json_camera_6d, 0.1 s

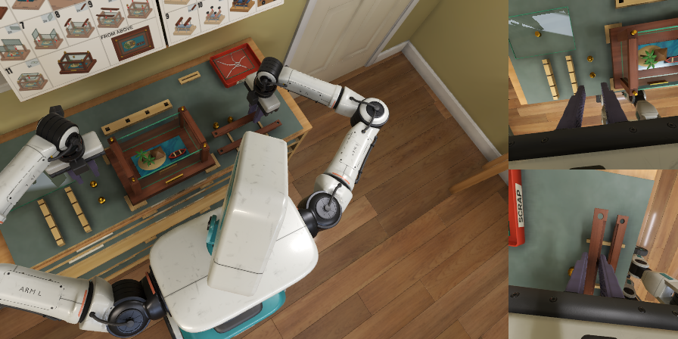R 0 -183 1320, -17 35 92, 52 83 -22, 21. L -439 14 1021, -17 35 92, 84 -44 32, 32. Base. Camera 1237, 17 -35 -92
{"right": {"position": [0.000, -0.183, 1.320], "rotation": [0.837, -0.443, 0.321, 0.521, 0.826, -0.218], "gripper": 0.021}, "left": {"position": [-0.439, 0.014, 1.021], "rotation": [-0.520, -0.826, 0.217, 0.837, -0.444, 0.320], "gripper": 0.032}, "base": [0.000, 0.000, 0.000]}

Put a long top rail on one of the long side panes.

{"right": {"position": [0.007, -0.200, 1.274], "rotation": [0.837, -0.444, 0.321, 0.521, 0.825, -0.220], "gripper": 0.000}, "left": {"position": [-0.439, 0.014, 1.021], "rotation": [-0.520, -0.826, 0.217, 0.837, -0.444, 0.320], "gripper": 0.032}, "base": [0.000, 0.000, 0.000]}
